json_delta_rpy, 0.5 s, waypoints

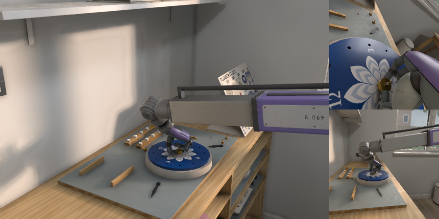R 716 -103 53, 1 0 -100, -66 -75 0, 2, tips 12 31 104, 19 63 104, 7 33 70, -8 28 65, -17 31 56. Base. Camera 139 887 650, 51 -79 -34, -84 -55 1

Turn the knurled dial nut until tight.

{"arm": {"position": {"x": 0.0, "y": -0.1, "z": -0.6}, "rotation": {"roll": 0.1, "pitch": 0.5, "yaw": -8.0}, "grip": 0.00, "thumb": {"thumb_x": 3.1, "thumb_y": 2.1, "thumb_z": -1.0}, "index": {"index_x": -0.1, "index_y": -1.9, "index_z": -0.7}, "middle": {"middle_x": 0.0, "middle_y": 0.2, "middle_z": -0.3}, "ring": {"ring_x": 0.0, "ring_y": 1.0, "ring_z": -2.0}, "little": {"little_x": 0.4, "little_y": 0.1, "little_z": 0.7}}}
